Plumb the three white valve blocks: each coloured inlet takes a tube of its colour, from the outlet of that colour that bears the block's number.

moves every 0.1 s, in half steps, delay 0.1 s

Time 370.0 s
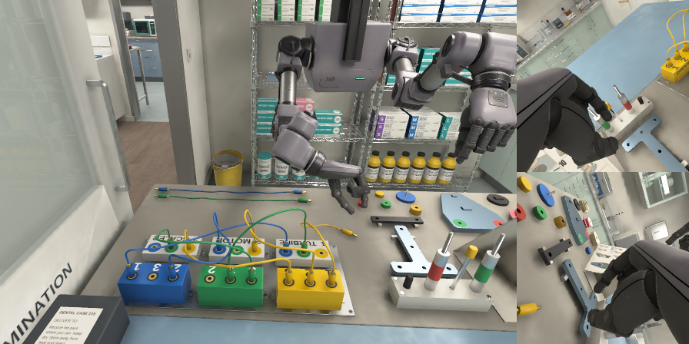C529 R568604400537581455593467517011t515528624i522565626m505543573r489540565l473539558e532592492 L613565391489599498528505596011t515472624i522435626m505456574r489460566l473463559e626556485

R515456465531552498500 L506500507
R515456465531550498500 L506500507
R515454463532550497500 L506500507
R515456463532550497500 L506500507
R515458463531550498500 L506500507
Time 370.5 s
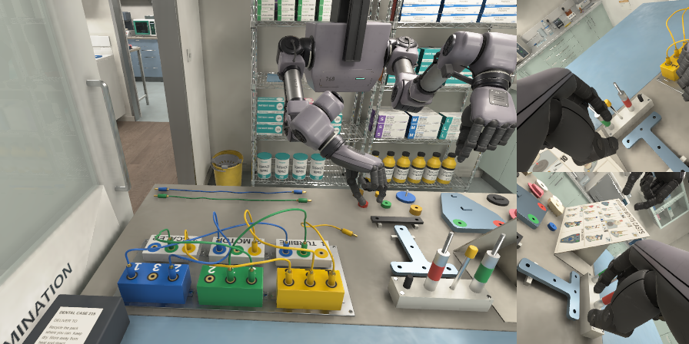C529 R571594392522591465590467471011t515528624i522565626m505543574r489540566l473538559e542585488 L614565392489599498528505596011t515472624i522435626m505456574r489460566l473463559e626559485

R515456463531550498500 L506500507
R513456463531550498500 L506500507
R512456461531550498500 L506500507
R513458463531550498500 L506500507
R511462466529546498500 L505500505
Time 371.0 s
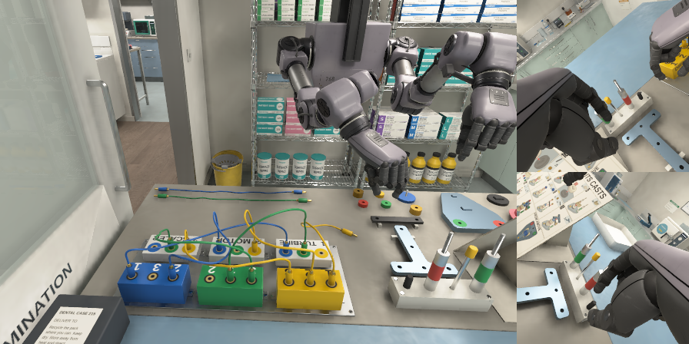C529 R574582383513598486563481425011t515528624i522565626m505543574r489540566l473538559e552570480 L616565394489599498528505596011t515472624i522435626m505456574r489460566l473463559e626560486

R510472475523534500500 L504500505
R506482484515522500500
R502492493
R501498498
hold
